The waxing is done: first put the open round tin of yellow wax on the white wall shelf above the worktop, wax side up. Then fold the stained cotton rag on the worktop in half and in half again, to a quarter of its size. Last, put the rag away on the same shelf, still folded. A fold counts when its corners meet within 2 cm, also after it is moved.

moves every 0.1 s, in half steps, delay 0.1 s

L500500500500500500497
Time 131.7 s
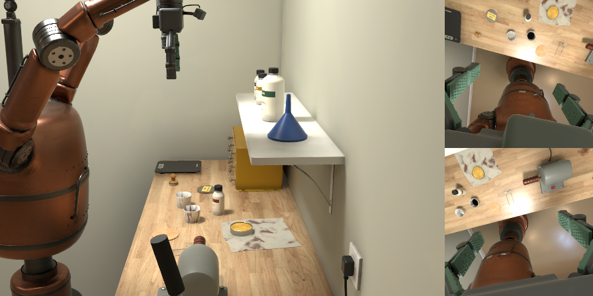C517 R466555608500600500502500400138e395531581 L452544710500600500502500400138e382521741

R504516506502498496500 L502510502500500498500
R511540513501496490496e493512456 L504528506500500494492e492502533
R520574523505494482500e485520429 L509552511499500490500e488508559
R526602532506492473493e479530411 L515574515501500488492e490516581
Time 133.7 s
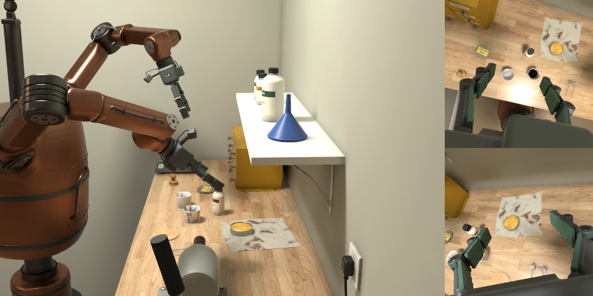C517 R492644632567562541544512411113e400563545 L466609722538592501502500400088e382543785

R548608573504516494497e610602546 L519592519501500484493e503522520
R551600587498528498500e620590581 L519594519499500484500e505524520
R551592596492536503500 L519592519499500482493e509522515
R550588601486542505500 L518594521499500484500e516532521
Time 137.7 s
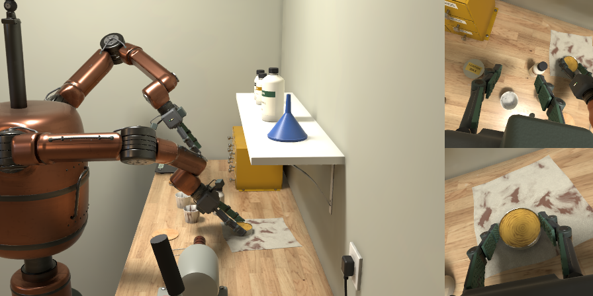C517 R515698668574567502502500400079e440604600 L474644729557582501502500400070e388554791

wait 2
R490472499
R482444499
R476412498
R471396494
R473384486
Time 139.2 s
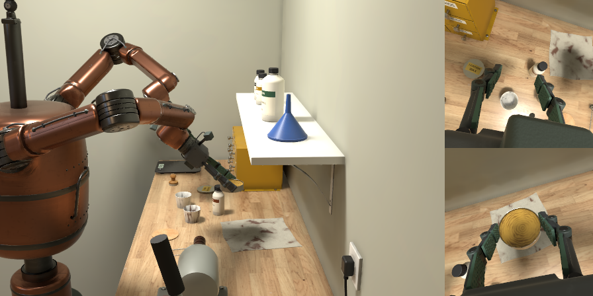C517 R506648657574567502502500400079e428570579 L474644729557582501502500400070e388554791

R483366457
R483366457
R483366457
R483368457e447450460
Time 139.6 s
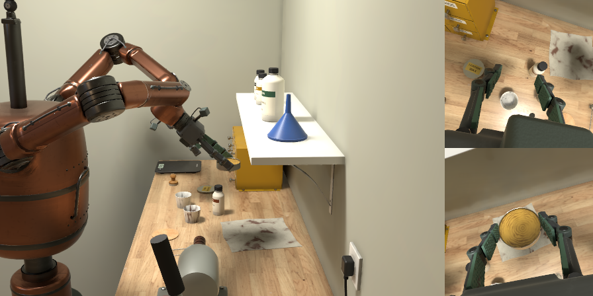C517 R503629651574567502502500400079e421564572 L474644729557582501502500400070e388554791

R483368457
R483368457
R487368457
R505372456
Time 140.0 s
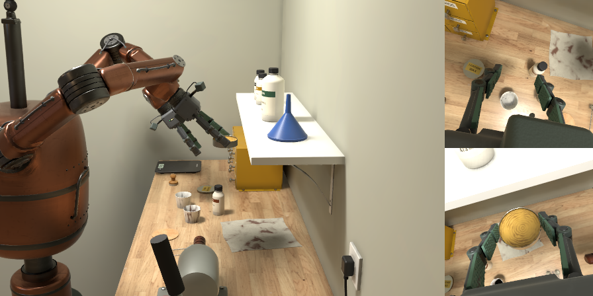C517 R501608644574567502502500400079e413556566 L474644729557582501502500400070e388554791

R527384456
R557414460
R584448466
R604480472e530514530
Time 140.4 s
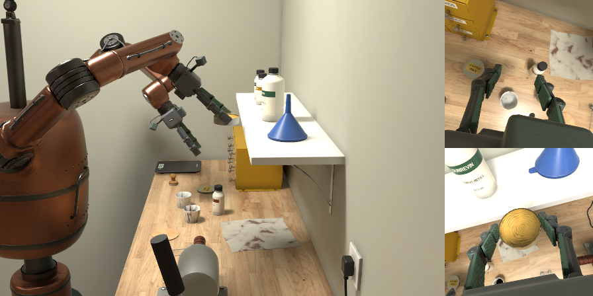C517 R503588637574568502502500400079e409553563 L474644729557582501502500400070e388554791

R611500478
R603510482
R589516485
R565522489
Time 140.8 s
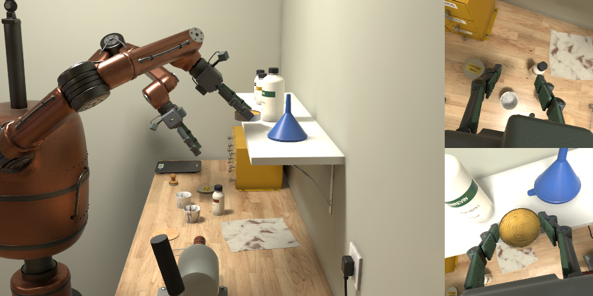C517 R522587633573568501502500400079e416557570 L474644729557582501502500400070e388554791

R542524493
R520530497
R506528500
R500522500
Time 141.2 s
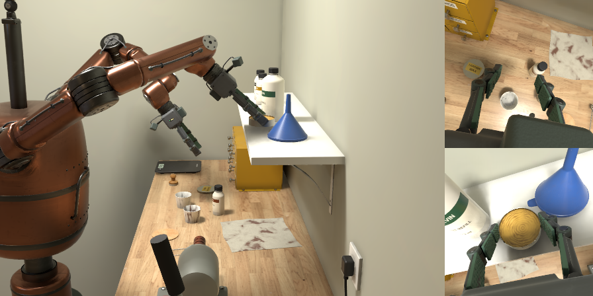C517 R529590632574567501502500400079e418560571 L474644729557582501502500400070e388554791

hold
hold
hold
hold
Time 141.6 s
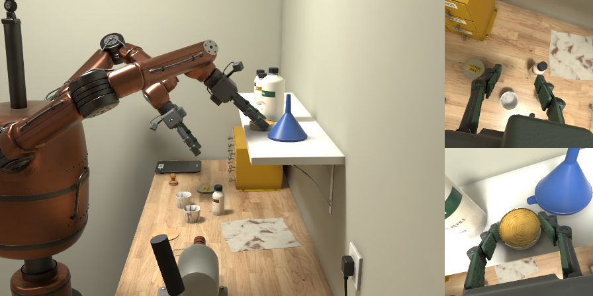C517 R530593632574567501502500400079e419561570 L474644729557582501502500400070e388554791

R498498500500500500521
hold
hold
hold
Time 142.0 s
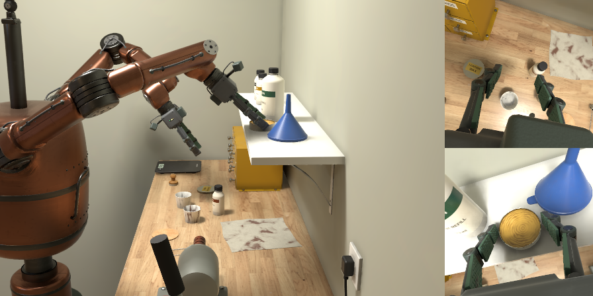C517 R529593632574567501502500400096e419561571 L474644729557582501502500400070e388554791

hold
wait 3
R486476499 L503504488
R468456498 L506508477500498498495
R434446501 L511514461
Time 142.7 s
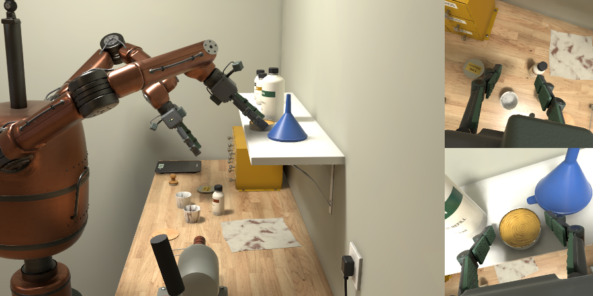C517 R529592632574567501502500400100e418560570 L474644728557582501502500400070e389553790

R406458501 L514516451500496496493
R384482505 L518522441502494496500
R376506505500500500490e444474448 L521526434502494496496e561486425
R384540507498498502500e452486451 L523528430500494496500e562488419
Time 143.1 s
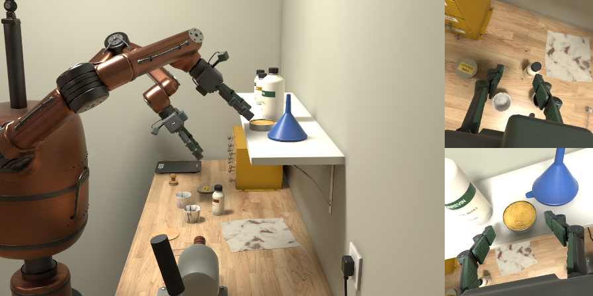C517 R514585632575566502502500400100e410555563 L477647720559581503505500400061e398552781

R402568507498496506478e465498456 L523526430500494496496
R426598505499492510500 L523526430500492496500
R450618506499492512480 L523526430500492496496
R464632505499490512500 L525528428500494496500
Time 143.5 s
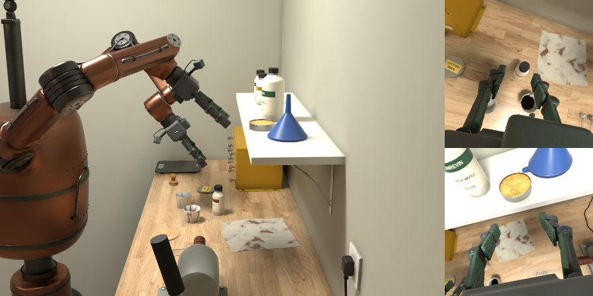C517 R498596633573568503504500400075e406556556 L480651709560580506509500400054e408551767

R470636506499490512478 L525528428500494496496
R470636506499490510500e515538483 L523528430500494494500
R472634506499490510481e517538487 L521532432500492494495
R476634506501490510500e519540491 L521538434500494494500
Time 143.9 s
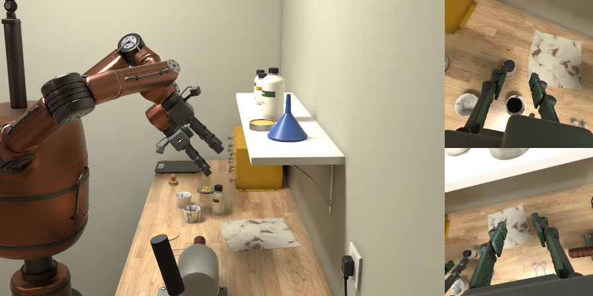C517 R494618634569572506510499400050e408562553 L485656697562578508513500401046e416553754

R482636505501490510485e523544492 L523542438500494496496
R492638503501490510500e528548498 L524550444500494496500
R500638504 L523556452
R510636503 L521564460
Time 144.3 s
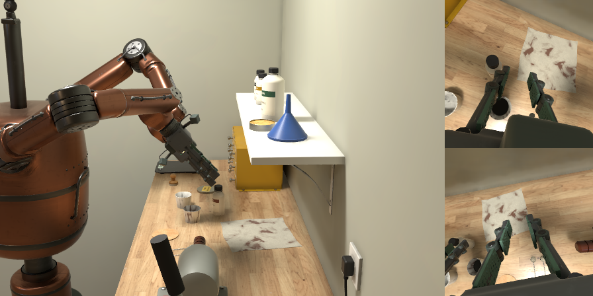C517 R491638635565575509514500401032e411568553 L488662688563577510516500401040e421557745

R518634503500498502500 L518568471500500500495
R526632502 L516572479
R532630502 L515572485500502500497
R536628501e542564527 L513568489
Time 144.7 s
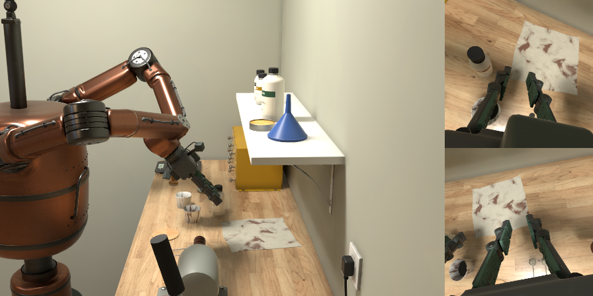C517 R495662635563577511516500401032e420580556 L492674682563577511517500401034e428567735

R536622499 L511558491
R530602498 L508546493
R522578498 L506534496e511524481
R512546501 L504520498
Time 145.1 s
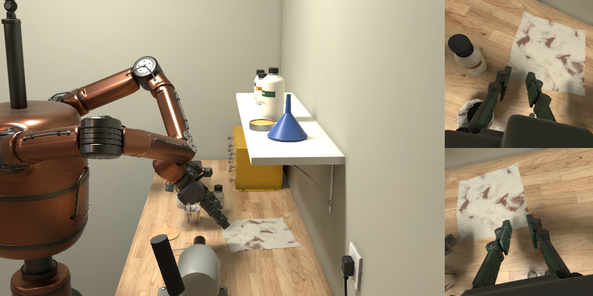C517 R500682635563577511516500401032e425590560 L494684681563577511516500401033e431573732

R506520500
hold
hold
L498500500
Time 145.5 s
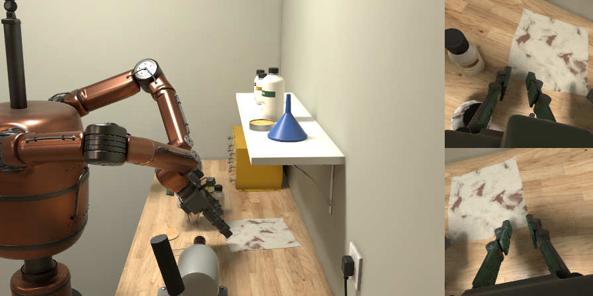C517 R501686635563577511516500401032e426592560 L494686680563577511516500401033e432574732

hold
hold
R512516501 L510518501500498500500
R524534502500498500500 L522534502
R530548504 L528548502
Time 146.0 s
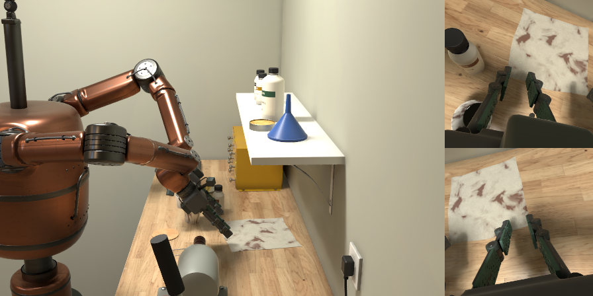C517 R502687635564576511516500401032e427593561 L494687680563577511517500401033e432576731

R530548502 L528548502500498500500
R518540503500498500500 L518540501
R508532501 L508532501
R502530500 L502530502
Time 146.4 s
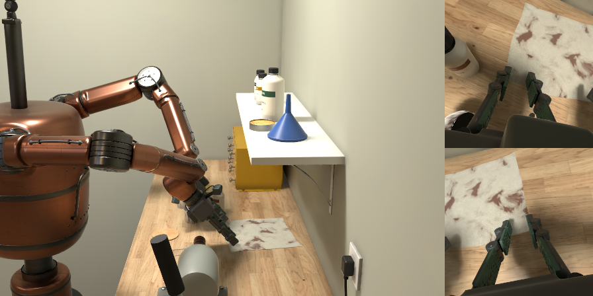C517 R507694636563577511517500402032e429597563 L499694681563577512518500402033e434581730

R500530502500500500492 L500528500500500500491
R500520504 L502520498
R499512508500500500484 L502510494500500500483
R497506508 L499506492
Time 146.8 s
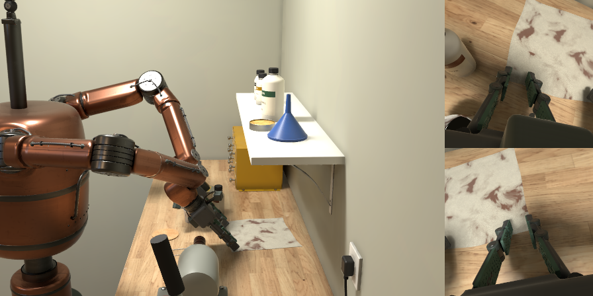C517 R507698636563577511518500402023e430600564 L499698680563577512518500402025e435585728

R499506510500500500490 L501506490500500500490
R499506510 L501506490500500500492
R499506512500500500494 L501506490500500500494
R497504512500500500495 L501506490
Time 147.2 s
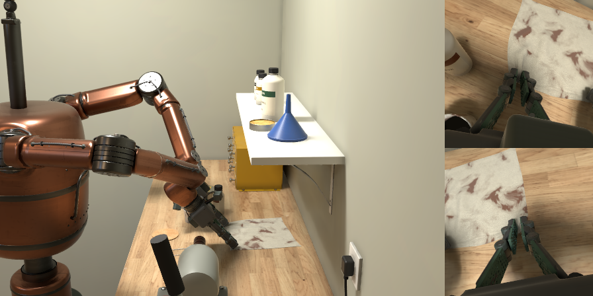C517 R507699637564576511518500402008e430601566 L500699679564576511518500402007e435585727

R499504512 L503506490
R499504508
hold
hold
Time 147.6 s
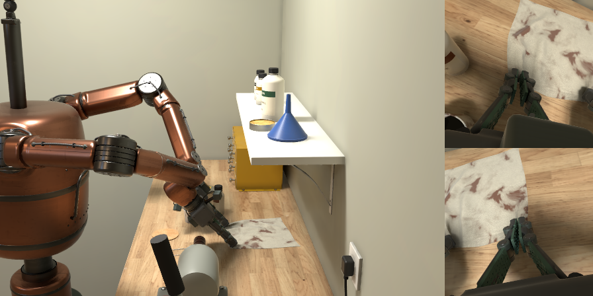C517 R507699639564576512518500402002e431601567 L500699677564576512518500402006e436586726

hold
hold
R496476498 L494478498
R490446497 L488448499
R487410493 L484414501
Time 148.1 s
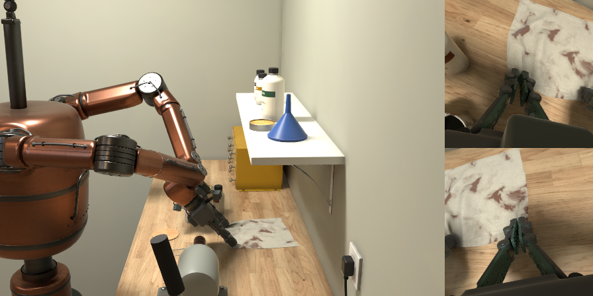C517 R507696639563576511518500402002e430600566 L500697677563576511518500402007e435584727

R481390493 L480392501e474418524
R479382492 L478384502
R479382492 L482382501
R479382492500504502500e466428476 L484382503500504502500
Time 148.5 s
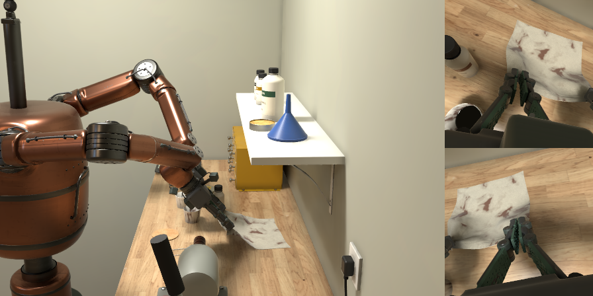C517 R503678638564576512518500402002e426589561 L496679678564576511518500402007e430571731

R477382494500508500500e469430486 L484382501500506500500
R472382496500512500500 L486380501500512500500
R470382498500514500500 L488382501500514500500
R470382496498516502500 L492382501500516500500
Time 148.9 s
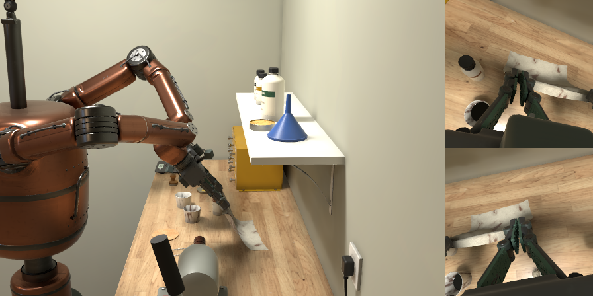C517 R499659637564576508513500401002e420577559 L494659678564576508513500401007e424559738

R470386496498518502500 L494386500502518500500e456446549
R472400498498516500500 L494398500502516500500e461456543
R476418500500514500500 L496416500500514500500e466466535
R484448499 L496446500
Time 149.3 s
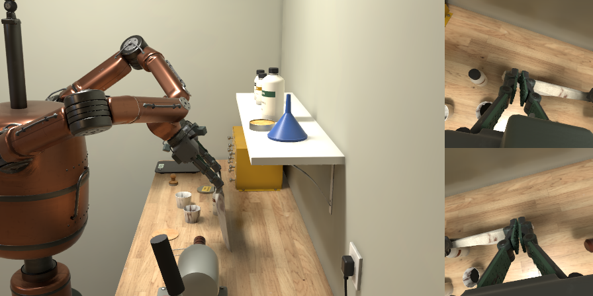C517 R495642636564576502504500400002e416569559 L493642678564576502503500400006e417552746

hold
hold
hold
L500498500
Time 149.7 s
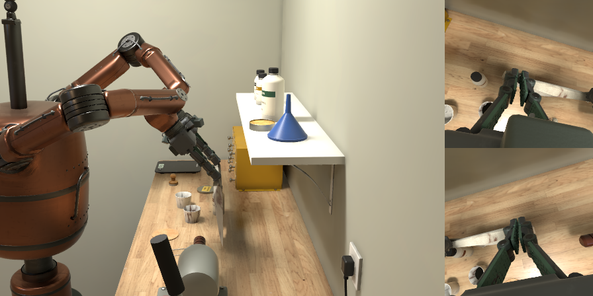C517 R494639636564577501502500400002e416568559 L493639678564577501502500400006e416550748

hold
hold
hold
R500502500
